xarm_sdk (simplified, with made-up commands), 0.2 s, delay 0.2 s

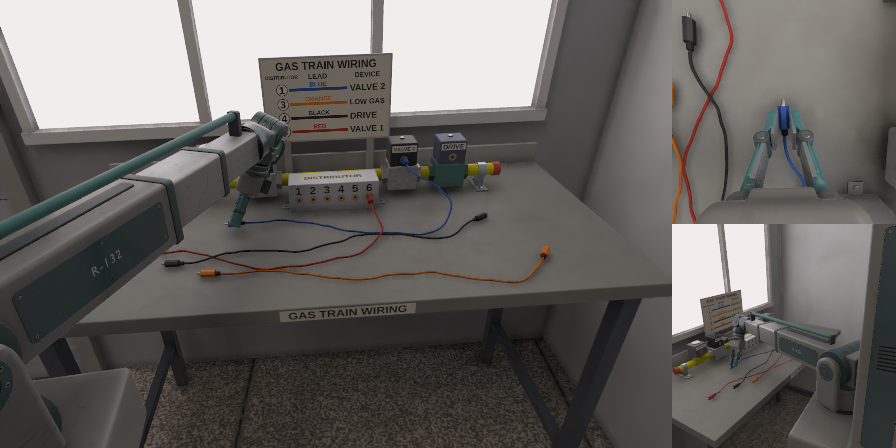R 684 -226 38, 3 41 -91, 100 -7 0, 14. Base. Camera -258 -321 558, 85 -13 -51, -17 -99 -3
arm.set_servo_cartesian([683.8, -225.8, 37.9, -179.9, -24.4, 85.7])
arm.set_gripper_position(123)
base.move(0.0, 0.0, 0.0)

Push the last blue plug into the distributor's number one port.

arm.set_servo_cartesian([680.6, -243.3, 69.4, -179.9, -24.3, 66.4])
arm.set_gripper_position(0)
